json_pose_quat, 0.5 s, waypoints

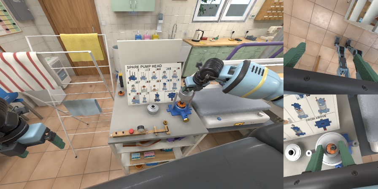R 489 -408 194, 47 -7 -88, -14 -99 0, 35. L 321 296 180, 0 0 -100, 0 -100 0, 110. Base. Head -14 41. Camera 102 -21 565, 73 -19 -66, -25 -97 0
{"right": {"position": [0.489, -0.408, 0.194], "rotation": [0.018, 0.967, -0.070, 0.243], "gripper": 0.035}, "left": {"position": [0.321, 0.296, 0.180], "rotation": [0.000, -1.000, 0.000, 0.000], "gripper": 0.110}, "base": [0.000, 0.000, 0.000], "head": [-0.249, 0.719]}

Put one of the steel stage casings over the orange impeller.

{"right": {"position": [0.489, -0.408, 0.156], "rotation": [0.017, 0.967, -0.070, 0.243], "gripper": 0.000}}
